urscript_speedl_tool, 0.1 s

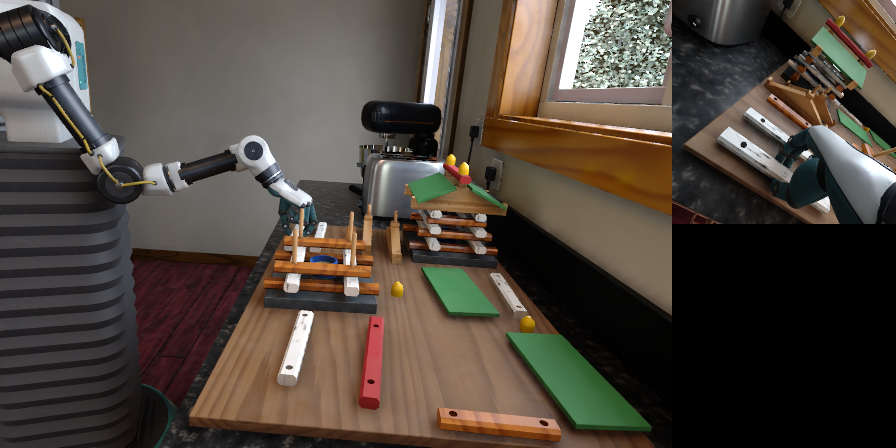R -78 335 1059, 2 100 0, 100 -2 -5, 22, tips 15 28 125, 24 65 126, 6 64 126, -10 40 66, -21 39 59. Base. Camera 366, 2 28 96, 100 -6 0

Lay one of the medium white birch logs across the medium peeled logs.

speedl(in_tool([0.000, 0.000, 0.000, 0.00, 0.00, 0.00]), a=5)
rq_move(237)
set_thumb([0.000, 0.000, 0.000])
set_index([0.000, 0.000, 0.000])
set_middle([0.000, 0.000, 0.000])
set_ring([0.000, 0.000, 0.000])
set_little([0.000, 0.000, 0.000])
set_base([0.000, 0.000, 0.00])
